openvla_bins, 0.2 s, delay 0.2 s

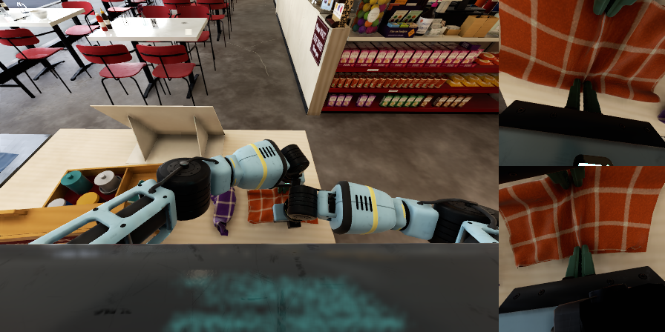R 126 180 633, -2 43 90, 100 -6 5, 2. L 126 94 703, 0 53 85, -100 0 0, 8. Base. Head 0 52. Camera 623, 0 -62 -78

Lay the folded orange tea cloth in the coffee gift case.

128 125 125 128 128 128 2 127 126 124 128 128 128 18 128 128 128 128 128
